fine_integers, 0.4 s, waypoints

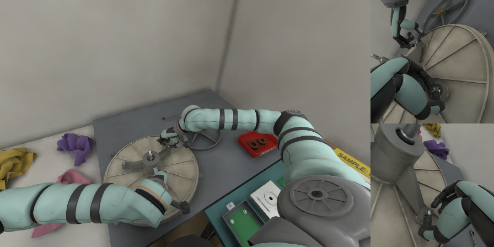R 478 -191 68, 0 0 -100, 72 70 0, 11, tips 15 23 91, 15 56 91, 6 37 62. L 319 -98 68, 0 0 -100, -90 43 0, 4, tips 14 -26 90, 15 -49 92, 5 -36 62. Base. Head -30 38. Camera 116 -44 562, 62 -39 -68, -49 -87 4
47777,-19058,6761,12176,28931,15,1060,1466,2310,9060,1465,5573,9149,551,3688,6197,31941,-9802,6810,-16810,26519,-42,358,1450,-2619,9010,1534,-4862,9178,516,-3612,6201,0,0,0,-5169,6658

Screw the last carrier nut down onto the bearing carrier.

47719,-19073,6789,12173,28925,14,1102,1473,2315,9069,1522,5581,9155,552,3696,6190,31930,-9868,6769,-9995,29814,120,0,1567,-3588,8685,1769,-3837,8680,518,-3616,5779,-1,5,0,-5188,6652
